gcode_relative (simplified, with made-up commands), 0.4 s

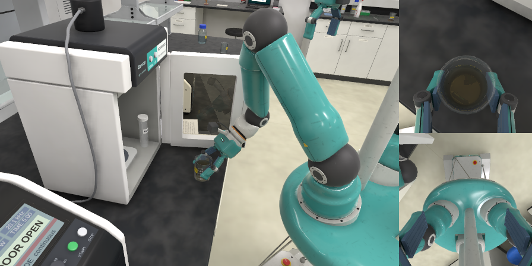R 304 11 1266, 0 0 -100, 0 -100 0, 96. L 356 354 888, 16 70 -69, 98 -22 0, 52. Camera -169 746 1444, 68 -49 -54, -55 -83 5

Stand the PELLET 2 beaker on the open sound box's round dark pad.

T2 G91 G1 X4.5 Y5.6 Z11.4 A0.0 B0.1 C-1.0 S43.0
